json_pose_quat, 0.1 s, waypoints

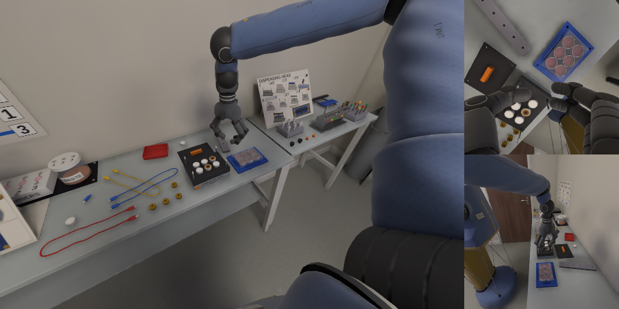R 687 -259 150, 0 -1 -100, -76 -65 1, 32, tips 0 -29 159, 15 25 160, -15 25 161. Base. Camera 133 -39 591, 69 -29 -66, -39 -92 0
{"arm": {"position": [0.687, -0.259, 0.150], "rotation": [0.005, 0.909, -0.417, 0.002], "gripper": 0.032, "thumb": [0.000, -0.029, 0.159], "index": [0.015, 0.025, 0.160], "middle": [-0.015, 0.025, 0.161]}, "base": [0.000, 0.000, 0.000]}

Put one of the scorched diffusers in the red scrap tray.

{"arm": {"position": [0.692, -0.214, 0.147], "rotation": [0.005, 0.926, -0.378, 0.001], "gripper": 0.030, "thumb": [0.000, -0.027, 0.159], "index": [0.015, 0.026, 0.160], "middle": [-0.015, 0.025, 0.160]}}
